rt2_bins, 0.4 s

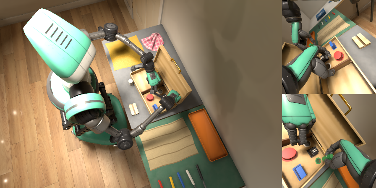R 530 -228 130, 1 1 -100, 84 54 1, 13, tips 15 32 124, 23 57 125, 6 63 125, -10 43 56, -22 41 51. L 455 -94 111, 1 -1 -100, -9 100 -1, 48, tips 15 -15 124, 24 -78 126, 6 -78 126, -10 -40 66, -21 -39 60. Base. Camera 210 -546 1230, 13 35 -93, 94 -34 0

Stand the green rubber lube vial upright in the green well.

0 128 132 94 128 130 122 255 128 128 128 128 128 128 128 128 128 128 128 128 128 128 128 78 182 126 128 129 123 127 128 128 128 128 128 128 128 128 128 128 128 128 128 128 128 128 128 128
